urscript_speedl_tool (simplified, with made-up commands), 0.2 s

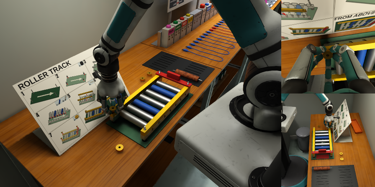R -118 580 627, 0 100 0, 98 0 -18, 26, tips 0 -22 147, 20 -6 147, 13 15 146, -11 17 147, -21 -8 147. Base. Camera 662, -1 63 78, 100 1 0

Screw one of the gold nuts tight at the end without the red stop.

speedl(in_tool([0.003, 0.003, 0.004, 0.00, 0.00, 0.02]), a=5)
rq_move(213)
set_thumb([0.000, -0.007, -0.002])
set_index([0.008, -0.004, -0.002])
set_middle([0.000, 0.000, 0.000])
set_ring([-0.006, 0.003, 0.002])
set_little([0.000, 0.000, 0.000])
set_base([0.000, 0.000, 0.00])
